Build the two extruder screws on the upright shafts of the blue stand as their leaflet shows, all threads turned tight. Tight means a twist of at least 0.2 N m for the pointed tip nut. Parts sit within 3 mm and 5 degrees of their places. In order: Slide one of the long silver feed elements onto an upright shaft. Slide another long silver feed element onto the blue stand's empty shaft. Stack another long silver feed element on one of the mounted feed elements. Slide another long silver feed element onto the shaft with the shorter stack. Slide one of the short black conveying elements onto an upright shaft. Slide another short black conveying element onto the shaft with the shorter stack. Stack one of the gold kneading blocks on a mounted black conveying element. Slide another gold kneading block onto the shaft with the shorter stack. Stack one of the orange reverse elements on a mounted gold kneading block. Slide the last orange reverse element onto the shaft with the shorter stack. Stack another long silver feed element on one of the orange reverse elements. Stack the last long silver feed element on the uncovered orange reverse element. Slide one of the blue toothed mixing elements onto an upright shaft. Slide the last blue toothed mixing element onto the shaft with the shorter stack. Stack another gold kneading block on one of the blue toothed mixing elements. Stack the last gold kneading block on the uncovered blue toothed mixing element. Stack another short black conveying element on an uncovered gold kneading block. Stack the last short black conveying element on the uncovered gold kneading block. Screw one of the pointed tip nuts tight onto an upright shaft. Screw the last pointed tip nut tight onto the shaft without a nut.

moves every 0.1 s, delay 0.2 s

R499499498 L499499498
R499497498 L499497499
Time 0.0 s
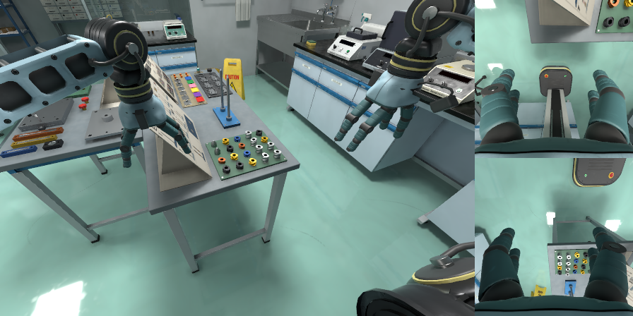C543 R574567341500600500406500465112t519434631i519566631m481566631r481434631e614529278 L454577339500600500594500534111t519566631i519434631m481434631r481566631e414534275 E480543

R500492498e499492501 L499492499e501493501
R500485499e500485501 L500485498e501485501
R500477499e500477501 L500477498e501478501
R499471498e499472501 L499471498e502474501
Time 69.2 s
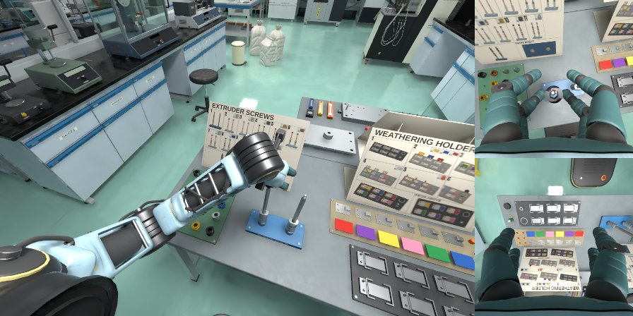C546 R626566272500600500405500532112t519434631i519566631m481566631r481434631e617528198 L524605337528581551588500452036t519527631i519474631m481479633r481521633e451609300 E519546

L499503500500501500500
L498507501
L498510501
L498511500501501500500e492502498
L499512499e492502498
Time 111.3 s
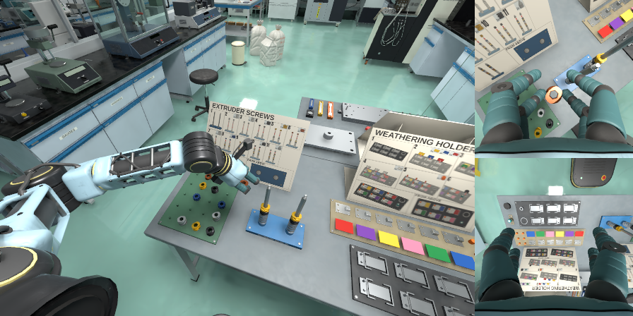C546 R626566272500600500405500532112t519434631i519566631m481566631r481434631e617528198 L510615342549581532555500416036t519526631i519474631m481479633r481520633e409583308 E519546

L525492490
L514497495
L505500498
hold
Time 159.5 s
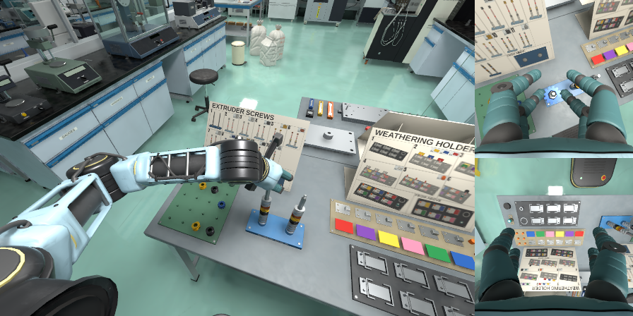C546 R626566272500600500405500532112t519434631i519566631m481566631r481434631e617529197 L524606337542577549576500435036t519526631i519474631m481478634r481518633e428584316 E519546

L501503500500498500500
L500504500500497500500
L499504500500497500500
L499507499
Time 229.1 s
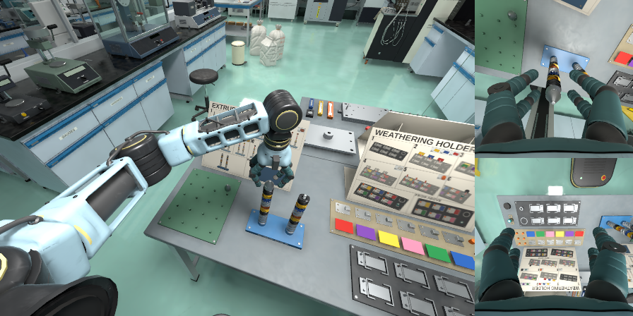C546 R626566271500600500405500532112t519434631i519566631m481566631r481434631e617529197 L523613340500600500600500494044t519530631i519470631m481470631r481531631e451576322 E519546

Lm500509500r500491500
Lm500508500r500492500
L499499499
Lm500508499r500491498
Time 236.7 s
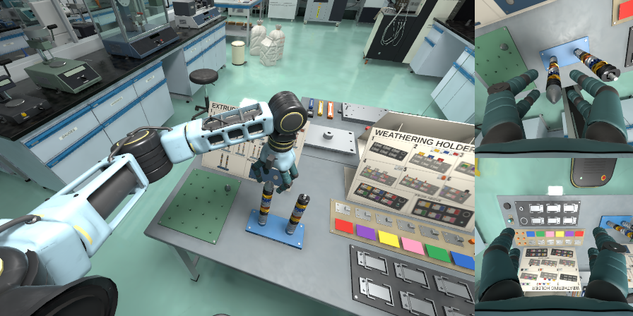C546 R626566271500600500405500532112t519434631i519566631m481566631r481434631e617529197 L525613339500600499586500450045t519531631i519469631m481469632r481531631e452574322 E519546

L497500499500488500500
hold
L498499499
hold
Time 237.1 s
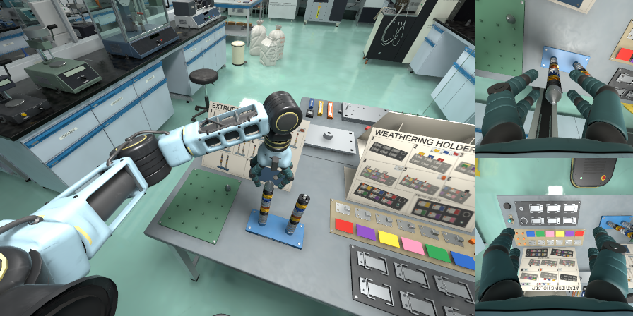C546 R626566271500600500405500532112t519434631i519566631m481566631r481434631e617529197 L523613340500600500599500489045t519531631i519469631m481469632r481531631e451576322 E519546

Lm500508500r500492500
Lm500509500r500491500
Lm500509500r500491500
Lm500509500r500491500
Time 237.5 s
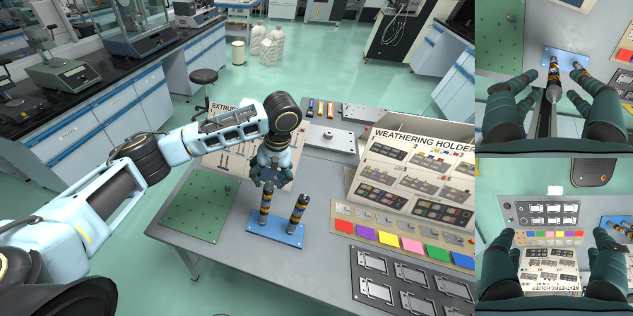C546 R626566271500600500405500532112t519434631i519566631m481566631r481434631e617529197 L523613340500600500599500489045t519531631i519469631m481472632r481527631e451576322 E519546

Lm500508499r500492500
Lr500493499
Lm500508498r500490498
Lm500511498r500489497
Lr500488497
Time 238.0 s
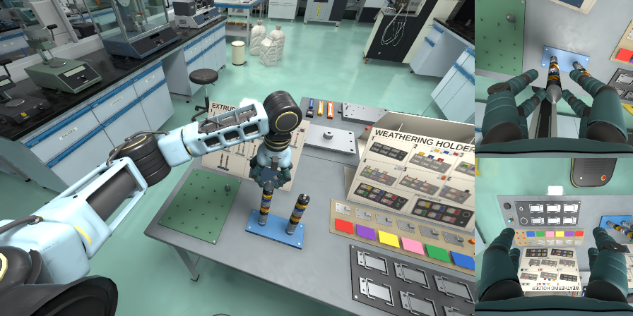C546 R626566271500600500405500532112t519434631i519566631m481566631r481434631e617529197 L523613340500600500599500489045t519531631i519469631m481481632r481519632e451576322 E519546

Lm500512497r500487496
Lm500514495
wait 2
L501500499500513500500
L503500498500529500500
L506500496500547500500
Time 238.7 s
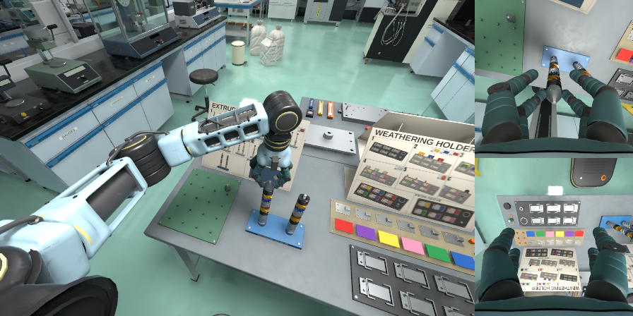C546 R626566271500600500405500532112t519434631i519566631m481566631r481434631e617529197 L523613340500600500599500489045t519531631i519469631m481481632r481519632e451576322 E519546

L507500494500559500500e505490502
L507500492500567500500e504490502
L505500490500569499500e503492502
L503500489500570499500e502493502
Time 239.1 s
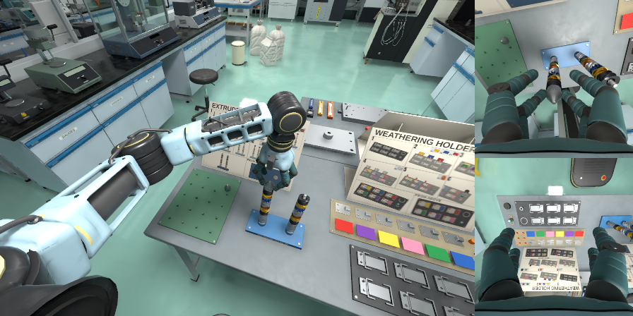C546 R626566271500600500405500532112t519434631i519566631m481566631r481434631e617529197 L525613339500600500582500442045t519531631i519469631m481481632r481519632e452574322 E519546

L501499488500569499500
L498500488500570500500
L496500489500569500500
L493500490500569500500
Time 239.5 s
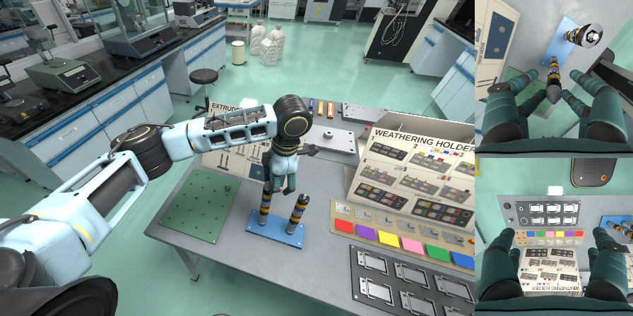C546 R626566271500600500405500532112t519434631i519566631m481566631r481434631e617529197 L527613335500600500507500400045t519531631i519469631m481481632r481519632e453571323 E519546

L491500491499569500500
L489500493499570500500e491493502
L488500495500570500500
L488500498500569500500
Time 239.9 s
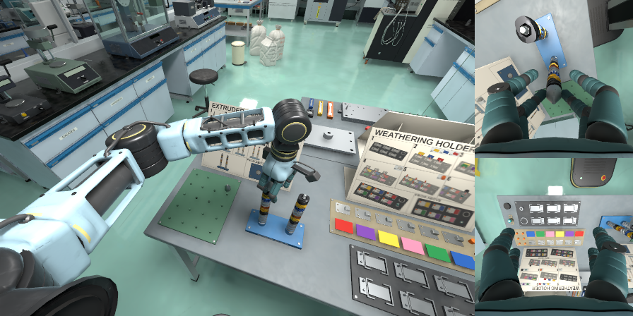C546 R626566272500600500405500532112t519434631i519566631m481566631r481434631e617529198 L526613332500600500427500431045t519531631i519469631m481481632r481519632e450570324 E519546

L488500500500569500500
L488500502500569500500
L488500504500570501500
L490500507500570501500e493492501
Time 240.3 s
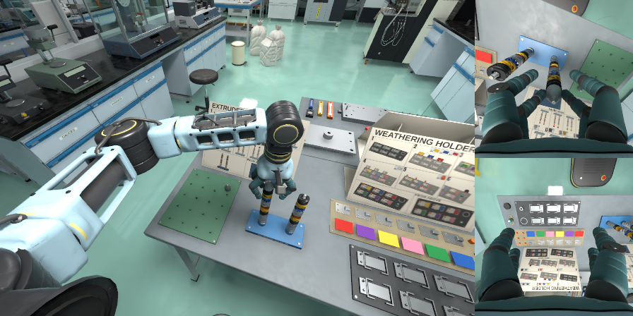C546 R626566272500600500405500532112t519434631i519566631m481566631r481434631e617529198 L522613330500600500401500513045t519531631i519469631m481481632r481519632e446568324 E519546

L492500508500570501500
L494500510500569500500
L496500510500569500500
L499500511500569500500
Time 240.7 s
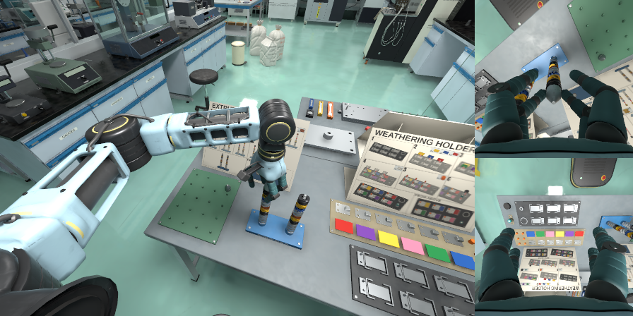C546 R626566272500600500405500532112t519434631i519566631m481566631r481434631e617529198 L519613333500600500448500585045t519531631i519469631m481481632r481519632e443566325 E519546

L501500510501570500500
L503500510501570500500e506494501
L505500508501568500500e507493501
L506500506500560500500
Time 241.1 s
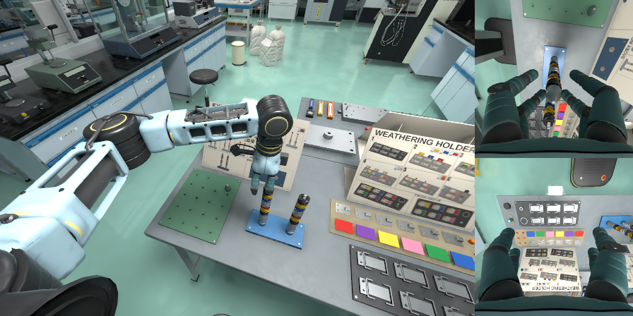C546 R626566272500600500405500532112t519434631i519566631m481566631r481434631e617529198 L518613337500600500533501595045t519531631i519469631m481481632r481519632e443565325 E519546

L505500504500549499500
L503500502500531499500
hold
hold
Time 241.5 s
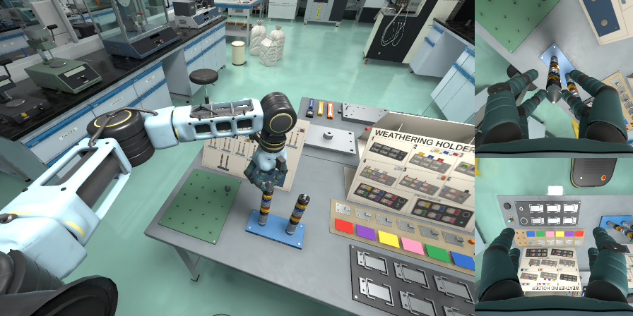C546 R626566272500600500405500532112t519434631i519566631m481566631r481434631e617529197 L521614339499600500590501544045t519531631i519469631m481481632r481519632e446563325 E519546

hold
hold
L498499499500498500500m500502499r500498499
L498499499500494500500m500499500r500501500
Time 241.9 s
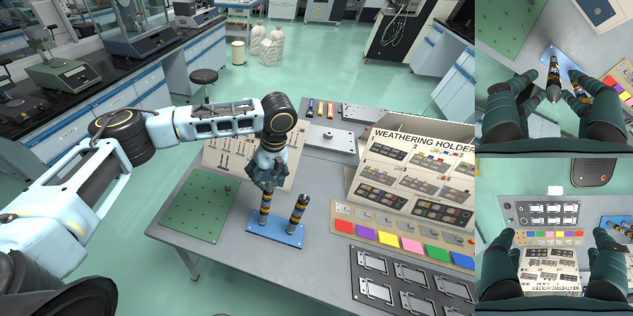C546 R626566271500600500405500532112t519434631i519566631m481566631r481434631e617529197 L521614339500600500594500533045t519531631i519469631m481481632r481519632e446563325 E519546

L496500498500483500500t500502500i500498500m500498500r500502500
L494500497500470500500t500504500i500496500m500497500r500503500
L493500495500454500500t500501500i500499500
L492499492500441500500t500498500i500501500m500490499r500510499e494501500
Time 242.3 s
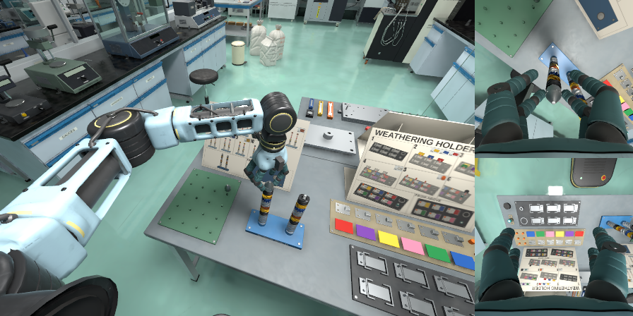C546 R626566271500600500405500532112t519434631i519566631m481566631r481434631e617529197 L521614339500600500589500546047t519532631i519469631m481479632r481521632e445563325 E519546

L493499490500434500500i500502500
L494499489500431500500
L497499489500431500500
L500500488499430500500m500499500
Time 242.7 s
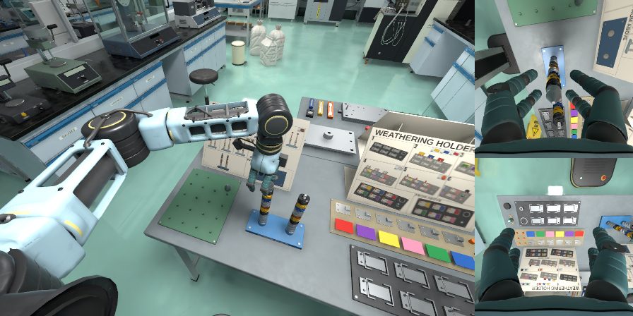C546 R626566271500600500405500532112t519434631i519566631m481566631r481434631e617529197 L518613337500600500535500594046t519531631i519468631m481471632r481529632e443564325 E519546

L502500489499430500500e505502500
L504500490499430500500
L506500491500431500500
L507500492500431500500
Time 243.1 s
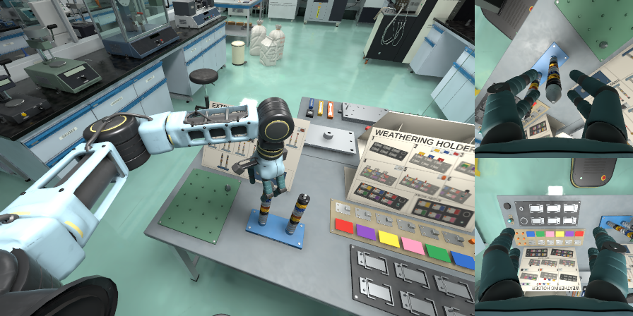C546 R626566271500600500405500532112t519434631i519566631m481566631r481434631e617529197 L519613333500600500449500586045t519531631i519469631m481469631r481531631e443566324 E519546

L508500495500431500500
L509500497499430500500
L510499500500430499500
L510500502500430499500e511503499
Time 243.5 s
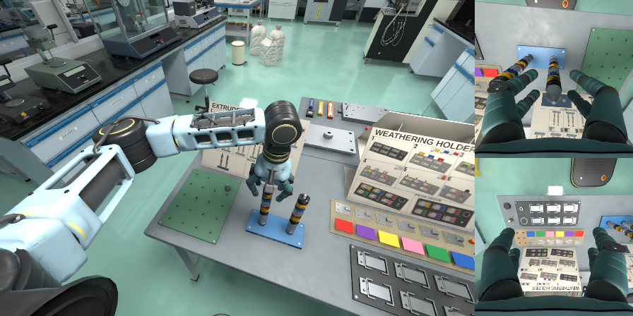C546 R626566271500600500405500532112t519434631i519566631m481566631r481434631e617529197 L522613330499600500401499516045t519531631i519469631m481469631r481531631e446567324 E519546

L508499505500431500500
L507499506500431500500
L505499508501431500500
L503500509501430500500
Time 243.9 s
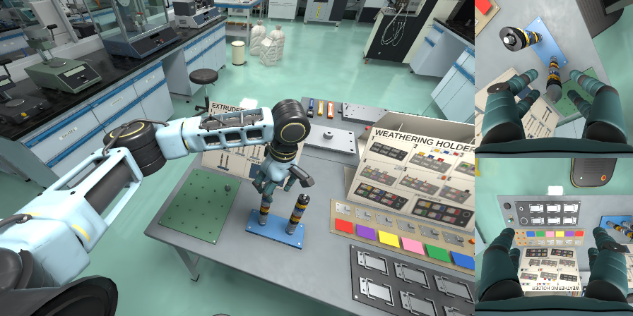C546 R626566271500600500405500532112t519434631i519566631m481566631r481434631e617529197 L526613332499600499426499433045t519531631i519469631m481469631r481531631e450569324 E519546

L500500510501430499500e504504499
L498500510501431499500e502503499
L496499510500431499500e500504499
L494499509500431500500e499507498
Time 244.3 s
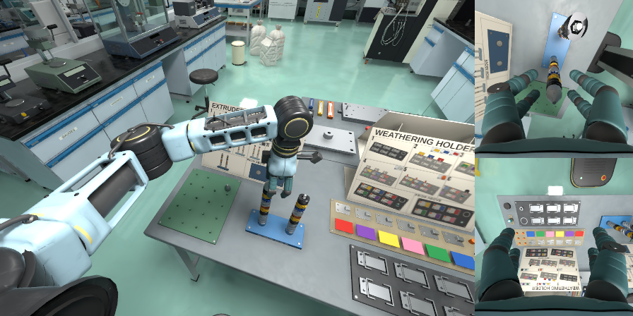C546 R626566271500600500405500532112t519434631i519566631m481566631r481434631e617529197 L527613335500600500505500400045t519531631i519469631m481469631r481531631e453571323 E519546

L492500507500430500500e498506499
L491500506501432500500
L490500504501441500500
L491499502500453500500
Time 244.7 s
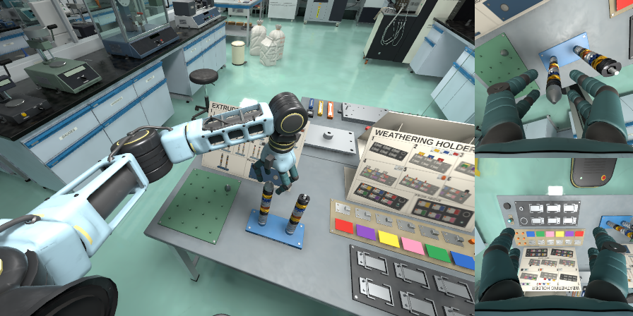C546 R626566271500600500405500532112t519434631i519566631m481566631r481434631e617529197 L526613339500600500580500441045t519531631i519469631m481469631r481531631e452573323 E519546

L494499500500472500500
hold
L498500499500497500500
hold
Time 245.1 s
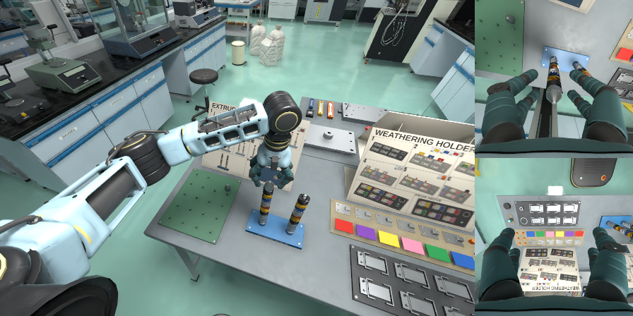C546 R626566271500600500405500532112t519434631i519566631m481566631r481434631e617529197 L523613340500600500599500490045t519531631i519469631m481469631r481531631e451575322 E519546

hold
Lm500509500r500492500
hold
Lm500509500r500491500
Lm500509500r500491500
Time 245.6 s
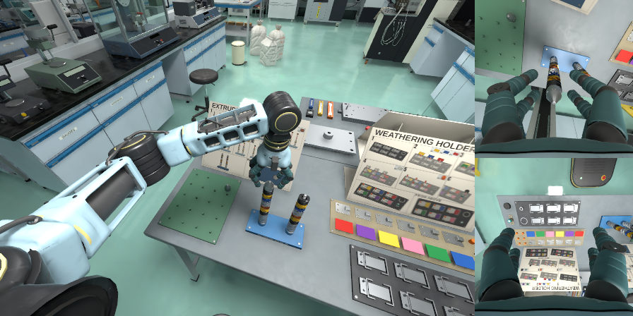C546 R626566271500600500405500532112t519434631i519566631m481566631r481434631e617529197 L523613340500600500600500491045t519531631i519469631m481471631r481530631e450576322 E519546

Lm500508500r500492500
Lr500494500
Lm500506499r500492499
Lm500509498r500489498
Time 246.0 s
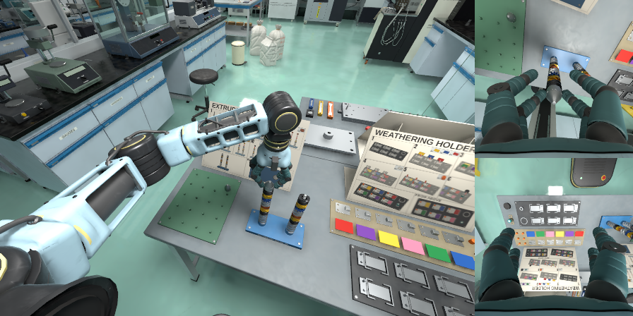C546 R626566271500600500405500532112t519434631i519566631m481566631r481434631e617529197 L523613340500600500600500491045t519531631i519469631m481481632r481520632e450576322 E519546

Lm500512496r500488497
Lm500513495r500487495
Lr500486495
Lm500513495
hold
L499500499500502500500
L501500499500513500500
L503500498500528500500
L506500496500546500500
